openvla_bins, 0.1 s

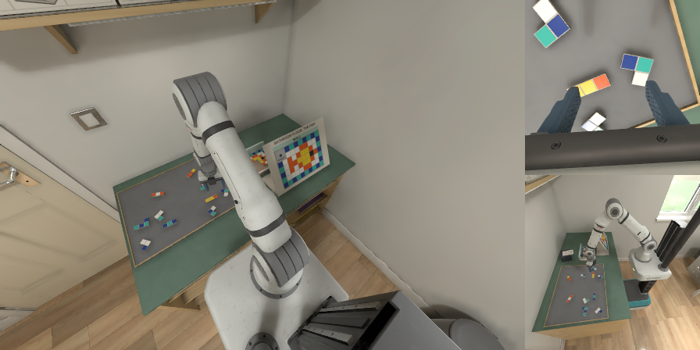R -243 62 907, 1 63 78, 97 -20 15, 73. Base. Head -36 51. Camera 827, 0 -63 -78

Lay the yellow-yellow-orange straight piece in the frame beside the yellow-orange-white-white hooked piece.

122 136 130 128 119 116 169 128 128 128 128 128
